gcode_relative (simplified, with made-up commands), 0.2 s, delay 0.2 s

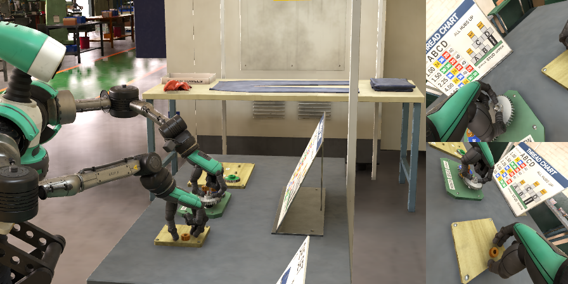R 524 -222 27, 0 0 -100, 91 42 0, 35, tips 15 22 124, 24 72 125, 7 72 125, -10 41 66, -22 39 60. L 599 8 39, 0 1 -100, -95 30 0, 10, tips 18 -29 107, 20 -62 109, 6 -45 63, -10 -43 56, -22 -42 51. Camera 497 -1736 619, 6 97 -23, 100 -7 -2

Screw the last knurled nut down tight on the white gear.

T1 G91 G1 X0.0 Y0.0 Z0.0 A0.0 B0.0 C0.0 S35.3
T2 G91 G1 X-0.2 Y-0.2 Z1.9 A0.0 B0.0 C0.0 S0.0
